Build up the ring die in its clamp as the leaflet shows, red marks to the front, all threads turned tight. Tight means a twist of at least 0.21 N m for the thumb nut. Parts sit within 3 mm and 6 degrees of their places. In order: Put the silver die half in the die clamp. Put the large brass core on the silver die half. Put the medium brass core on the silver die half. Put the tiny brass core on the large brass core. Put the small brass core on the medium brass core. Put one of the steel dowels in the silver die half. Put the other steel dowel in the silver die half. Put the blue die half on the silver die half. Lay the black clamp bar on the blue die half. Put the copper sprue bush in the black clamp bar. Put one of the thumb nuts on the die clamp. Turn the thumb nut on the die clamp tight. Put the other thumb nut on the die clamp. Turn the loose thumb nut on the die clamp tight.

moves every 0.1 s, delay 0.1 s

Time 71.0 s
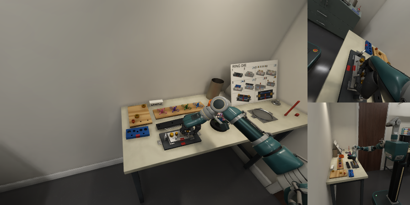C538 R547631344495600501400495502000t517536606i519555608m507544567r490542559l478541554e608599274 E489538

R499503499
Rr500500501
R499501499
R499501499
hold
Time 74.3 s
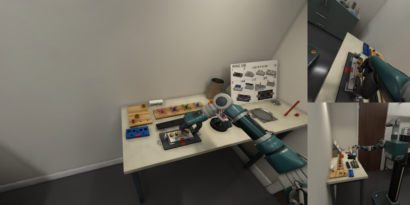C538 R547626344493600501400493502011t518529609i517566612m506543576r490541565l479539559e609598275 E489538

Rt498466513i506535509m500555545
Rt498473504i505521502m501554529
Rt498484499i505509499m502541509
Ri502504499m501518500
hold
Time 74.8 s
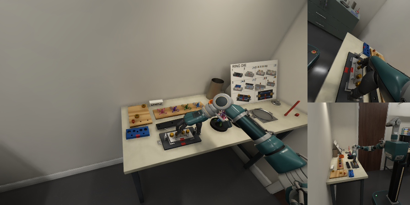C538 R547626344493600501400493502096t516490624i523604625m506601626r490540566l479539559e609598275 E489538

R498498499t499503501i501497501m500497500
R494493500500503500500t499510501i501491501m500490500
R487487501499507500500t500511501i500488501m500489500
R474482502499514499500t500503501i500499500m500499500
R462480503499521499500t500503501i500499500m500499500r500500498l500501498
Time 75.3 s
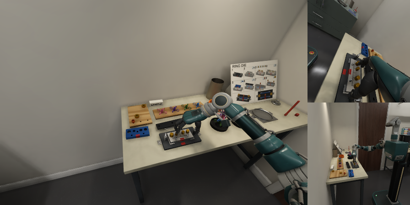C538 R543623344494600501401494510082t515498625i524594626m506596626r490540566l479539559e607598277 E489538

R454482504499527499500t500502500i500498500m500497500r499500500l500500501
R449488505498529499500t500503500i500498500m500497500r500500499l501500500
R448494506498530499500r500500498l500500499
R448498506499530499500t500501500i500501500m500499500r500500497l501500497
R448501505499530499500i500499500r500500497
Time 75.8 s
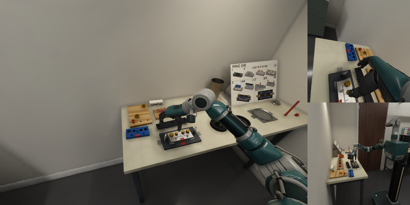C538 R518617348497600500418497557080t515500625i524595626m506594626r490540564l479539558e596602289 E489538

R447503505499530499500r500501498l500501498
R447506505500530499500t500501500r500501498
R448510505500530499500t500497499i500501499r500500504l500500503
R452517504500528499500t500501500i500501500m500498500r500499503l500499503
R458522503500525498500i499500500r500500501l500500501
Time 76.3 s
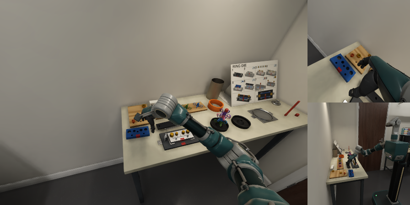C538 R490620351498600500460499592079t515500625i524594626m506593626r490540563l479540557e567611302 E489538

R470521502500518498500t500499500i500499500m500500499r500500502l500500501
R482516501500510499500t500502500i500498500m500499500r500500501l501500500
R493510500500505500500r500500499l501500499
Rt500499499m500501500r500500501l500500501
Rt500499500m500500499r500500501
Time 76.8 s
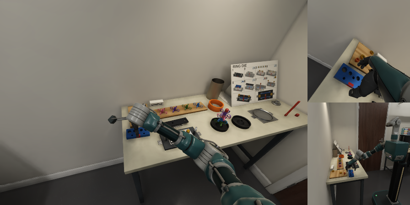C538 R479628352500600500483500599075t515503625i524593626m506591626r490540564l479539558e556614303 E489538

Rt500498500m500502500
Rt500502500i500499500m500497500
R499502499i500497500m500495501
R499504500i500497500m500495500
R500506500500499500500t500503500i500496500m500497500
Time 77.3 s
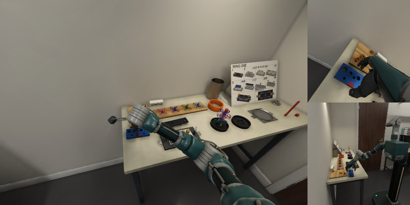C538 R479629353500600500483500598071t515503625i523591626m506588626r490540566l478539559e556614303 E489538

R500508500t500504500i500497500
R500511500t499500500i500501500
R500512500t500506500i500498500m500496500r500500499l501500499
R500512500t500501500i500499500m500499500r499500500l501500500
R499511499t500503500m500498500
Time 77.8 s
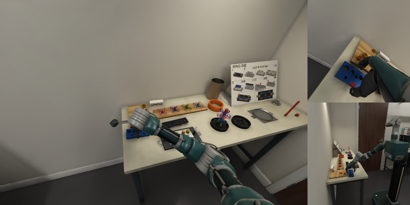C538 R480635353500600500482500598064t515508625i523588626m506585625r490540565l479539559e557616301 E489538

R499509499t500513499i500493500m500493499r500500498l500500499
R499506499t500503500i500496500m500495500r500500501l500500501
Rt500503500i500492500m500495500r500500501
Rt500498500i500496500m500501500l500500501
Rt500500499i500500499m500499500
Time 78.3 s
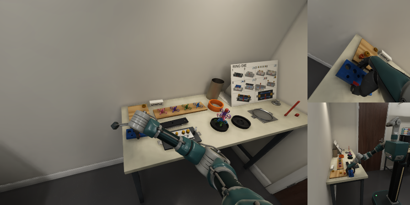C538 R480638353500600500482500598057t515511624i524582626m506582625r490540566l478539560e558618300 E489538

Rt501513499i500496500m500494499r500500498l500500498
Rt501525496i499489499m500488498r500500497l501500497
Rt502532493i499484498m500484496
R499497499r500500497l501501497
R499493499t502531493i499483498m500482496r500500497
R499489499t502529494i499484498m499483496l500500498
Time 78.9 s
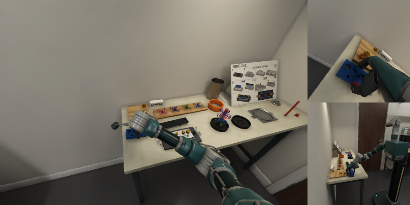C538 R480637353500600500482500598052t515514624i524581625m507581625r490540562l479540556e558617300 E489538

R501485499t502527494i499485498m499484496r500500497l500500498
R507477498t502525495i499487498m499486497l500500498
R516471497500499499500t501522496i499489499m500488498r500501497l500501498
R531469495t501520497i499490499m500489498r500501497l500501498
R544472493500499500500t501519497i499491499m500490498l500501498
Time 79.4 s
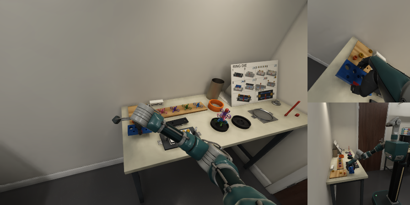C538 R487625352500600500481500598053t515513624i524581626m506581626r490541558l478541553e563613302 E489538

R554475492500498500500t501518497r500501498e548488490
R558478491i499491499l500501499e553486485
R560483491499498500500t501519497r500502499
R560488491499498500500t501521497i499490499m500489498
R560496491500498500500t501523496i499489498m500488497
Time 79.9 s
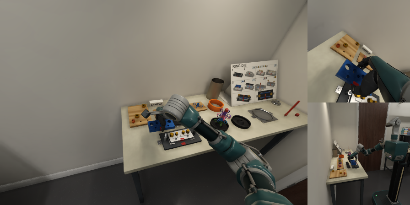C538 R518615348499600500478500598053t515513624i524581626m506581626r490543556l478542551e589607292 E489538

R556506491
R544516493500499499500i499489499
R529522495
R514519497
R505512499
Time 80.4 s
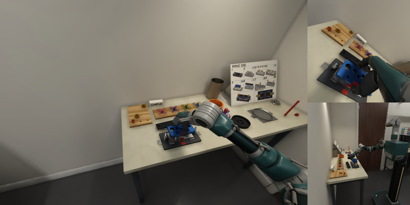C538 R538623345500600500476500597053t515513624i523581626m507581625r490543556l478542551e608601274 E489538

hold
hold
R499499498500500500500
hold
hold
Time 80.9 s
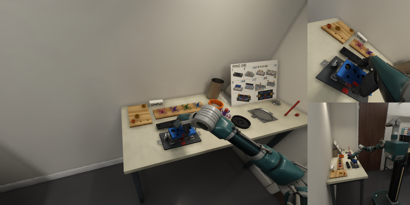C538 R539625345500600500476500597053t515513624i523581626m507581625r490543556l478542551e608601273 E489538

hold
R498499500
R497500500500499499500
R496502499
R496502499501500499500
R497503499
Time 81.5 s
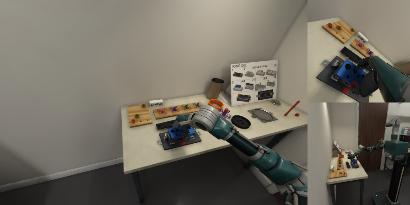C538 R538626345501600500475500597053t515513624i523581626m507581625r490543556l478542551e607602273 E489538

R499504499
R500506499
R499507499
R499507499
R499505499
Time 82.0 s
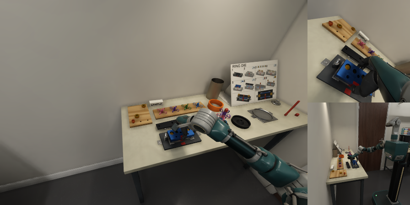C538 R538630345501600500475500597052t515513624i523581626m507581625r490543556l478542551e607603272 E489538

R499502499
R499500499
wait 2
Rt501511499i500495500m499494499
Rt500501500i500499500m500499500
Rt500499500i500501500m500501500
Rt500499500i500502500m500502500
Rt500499500i500502500m500502500
R499498499t500498500i500503500m500503500
R499493499t500493500i500506500m500506500r500500503l501498502
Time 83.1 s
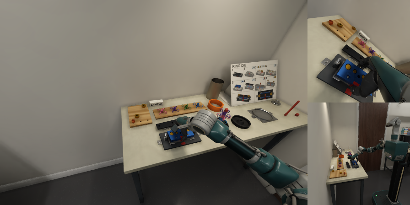C538 R538631345501600500475500597058t515510624i524583626m506584625r490543556l478542551e607603272 E489538

R499488500t500495500i500504500m500504500r500499504l500499503
R498488505t500497500r500498507l501498506
R495490512500499500500t500504500i500498500m500497500r500498508l501498507
R491492524i500499500m500498500
R488492534500498501500t501512500i500496500m500494499r500500501l500500501
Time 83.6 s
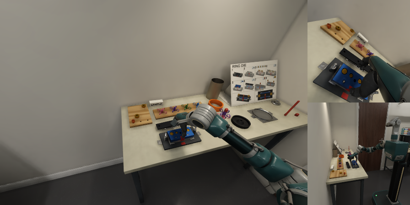C538 R536626351501600500475500597063t515508624i524586626m506586626r490540565l479539559e603604278 E489538

R487497538500498501500t500501500i500501500m500499500r500500501l500500501
R488503537500498500500t500508500i500496500m500496500r500500499l500500499
R491507527t500496500i500499500m500501500r500500501l500500501
R494508515501499500500m500501500
R497505505t500495500
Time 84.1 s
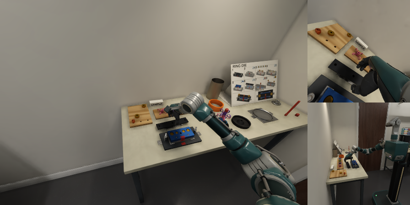C538 R531627368500600499472501596057t515512625i524584626m506583625r490541566l479539559e593607288 E489538

R499501500
hold
hold
R499502500t500502500i500498500m500497500
R499506500t500504500i500499500m500498500
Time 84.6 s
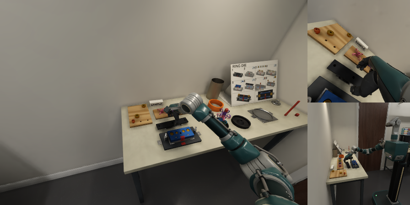C538 R531628368500600500471500596058t515510625i524583626m506584625r490541566l478539560e592607288 E489538

R499510501t500510499i500496499m500495499r500500498l500500498
R500512501501500501500t500502500i500499500m500499500r500499500l501500500
R500512500t500498500
R500510499500500500500t500501500i500497500m500498500r500500501l500500501
R499508499t500508500i500491500m500492500
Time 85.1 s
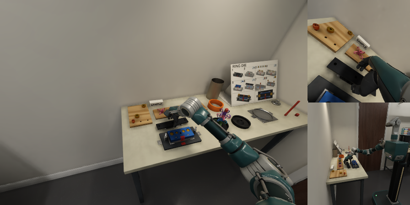C538 R531634369499600500471500596052t515514624i524581626m506580625r490540566l479539560e592609287 E489538

R499505499t500512500i500488500m500488500
Rt500502500i500499500m500499500
Rt501511498i499495499m500496499r500500498l500500498
Rt502523494i499490498m500491497r500500497l501500497
Rt502530490i499485496m499486495
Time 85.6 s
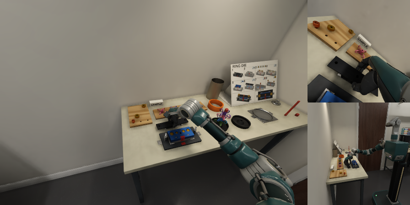C538 R531636369499600500471500596035t515523624i523573625m507573625r490540564l479539558e592610286 E489538

Rt502528491r500500497l501501497
Rt502529490i498483496m499484495r500500497
R499499499l500500498
Rr500500497l500500498
R499496499i499484496m500485495l500500498
R499493499t503528491i499485496r500501497l500501498
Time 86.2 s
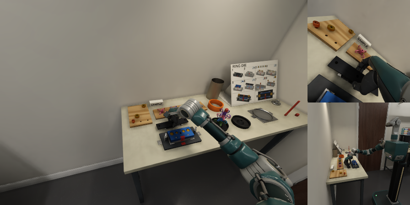C538 R531636369500600500471500596034t515523624i523572625m506573625r491540560l479540554e592610286 E489538

R500489498t503527492m500486496l500501498
R500486495t502526492i499486497m499487496
R503478487t502525492i499487497r499501499l500501499
R506471477500501500500t502524493m499488496r499501499l500501499
R511469464500502500500t502523493i498488497
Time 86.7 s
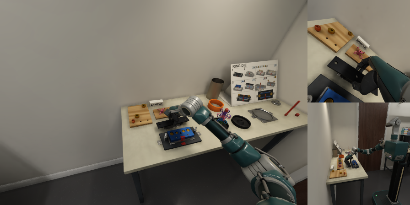C538 R532628365499600500472500596034t515523624i524572625m506573625r490541557l478541552e596606285 E489538

R513473455500502499500t502523494r500501499
R512483457500502499500t502522494e529483477
R509494465500502500500
R505501479t502524493r500501499
R502504490
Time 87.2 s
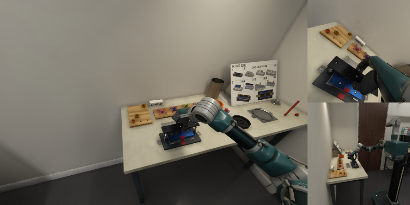C538 R538619346500600501475499597034t515523624i523572625m506572625r490542556l478542551e608599275 E489538

R500503497t503526492i499487497
hold
hold
hold
R499499499499501499500
R499500500
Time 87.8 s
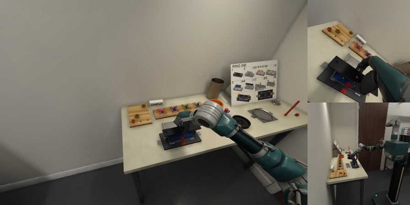C538 R538620345500600500475500597034t515523624i523572625m506572625r490543556l478542551e608599275 E489538

R499501501
R499502501500500499500
R499503500
R498504499
R499506498
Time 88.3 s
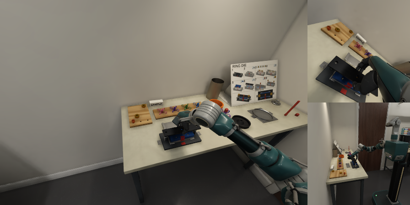C538 R538622345501600500476501597034t515523624i523572625m506572625r490543556l478542551e607600275 E489538

R499507498
R499508499
R499507499
R499505499
R499503499
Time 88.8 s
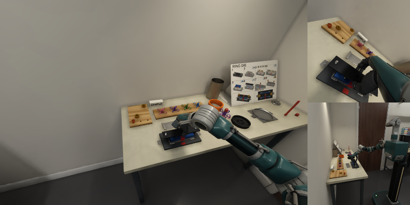C538 R538626345501600500476501597034t515523624i523572625m506572625r490543556l478542551e607601274 E489538

hold
hold
Rt501520495i499490498m500490497
R499499499t500507499i500497500m500497500
Rt500499500i500501500m500501500
Rt500499500i500501500m500501500
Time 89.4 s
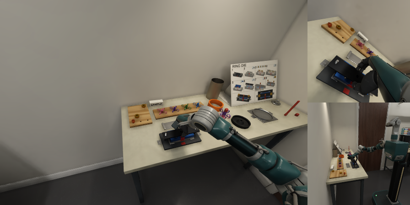C538 R538627345501600500476501597036t515522624i523573625m506573625r490543556l478542551e607602274 E489538

Rt500499500i500502500m500502500
R499498499t500499500i500503500m500502500
R499493499t500494500i500506500m500506500r500499501l500499501
R498488500t500494500i500505500m500504500r500499502
R493488502500498500500i500502500r500498506l501498505
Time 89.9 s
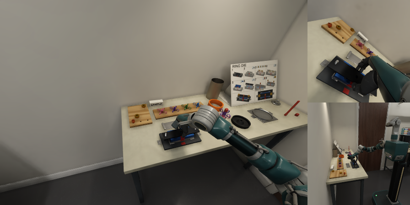C538 R538625345501600500476500597045t515517625i523578625m506578625r490542556l478541551e607601275 E489538

R484491504499495500500t500505500i500497500m500496500r500498510l501498508
R469492510500490500500i500495500m500495500
R455493515500485500500t500506500i500495500m500495500
R446496518500482500500t500505500i500495500m500495500r500500501
R443499520500481500500i500495500m500496500
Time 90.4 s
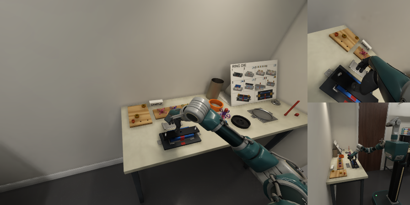C538 R523620351501600499459501591038t515521625i523574625m506574625r490540566l479539559e593606289 E489538

R442501520501480501500t500506499i500497500m500497499r500500499
R442503520501480501500t500501500m500499500r499500500
R442505520501481501500t500505499i500498500m500497500r500500499
R442506519501481501500t500499500i500499500m500500501r500500501
R445508518500482501500r501500500
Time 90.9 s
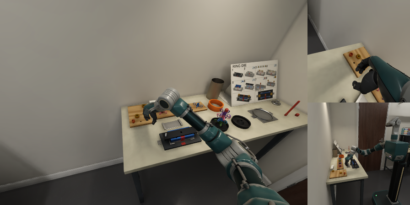C538 R492622362501600499429501570028t515526624i523569625m506569625r490540566l479539560e568607305 E489538

R450509517500483501500m500501500r500500501
R463509512501488502500
R477507507501493501500
R490504503501497501500
Rr500500499
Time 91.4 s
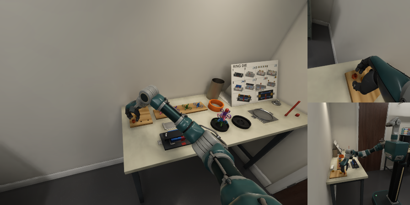C538 R472626369501600499415501552030t515524624i523569625m506570625r490540567l479539560e554605310 E489538

hold
hold
R500503500
R500506501m500499500
R500510501
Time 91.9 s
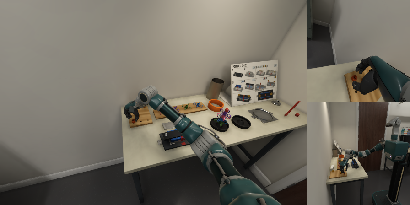C538 R472628370500600500415500552030t515524624i523569625m506570625r490540566l479539560e554605309 E489538

R500511500t500502500i500498500m500497500
R499509500t500508500i500492500m500492500
R499505499t500504500i500496500m500498500
R499502499t500505499m500497499r500500499l500500499
Rt500500501i500498500m500498500r500500501l500501500
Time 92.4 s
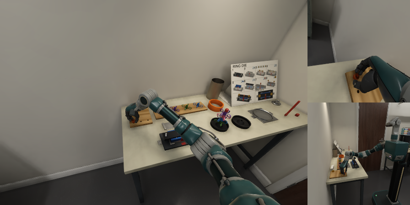C538 R472632370500600500415500552020t515530624i523564625m506564625r490540566l479539560e553607309 E489538

R500500499t500503500i500495500m500495500l500500501
Rr500500501l500500501
Rt500503500i500498500m500499500
R499499499t500505499i500499499m500499499r500500499l500500499
R499496499t501509497i499497498m500497498r500500497l501500497
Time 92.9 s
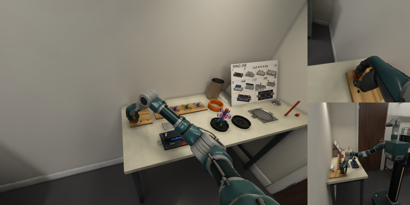C538 R472632371500600500415500552015t515531625i524561626m506561625r490540567l478539560e554607309 E489538

R499492498t501511496i499495498m500495498
R499489498t501510497r500500497l501501497
R501489498500499500500t501508498m500496499r500500497l501500497
R507489497500497500500t500505499m500497499r500500497
R516490493500494500500t500506499r500500497l500500498
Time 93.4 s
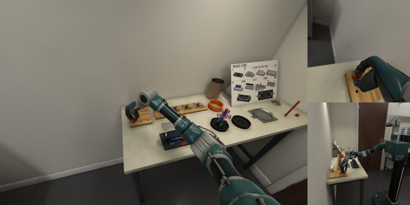C538 R473628370500600500414500551013t515533624i524561625m506560625r490540562l479539556e555605309 E489538

R530488487500490500500i499496499r500500497l500500498
R543487482500486500500l500500498
R552486479500483500500
R556487477500481500500t501509498i500495499r500501498l500501499
R557488477500480499500t501510497m500496498l500501499
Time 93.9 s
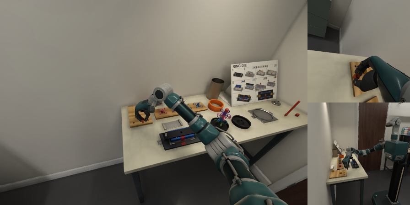C538 R493621362499600501404499529013t515532624i523561625m506560625r491540559l479539553e574604304 E489538

R557490477499480499500i499494498
R557491477499480500500t501511497i499493498m499494498r499501499l500501499
R557492477499480500500
R555494477499481500500r499501499l500501499
R549497479500483499500
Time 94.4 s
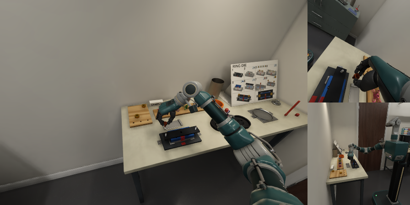C538 R524617350500600500400500493012t515533624i524560625m506560625r490541557l478541551e593599293 E489538

R537501484500487499500
R523504490499491500500r500502499
R511505495
R503504498t501510497i498495498m500496498
Rt501508498i499496499m501497499
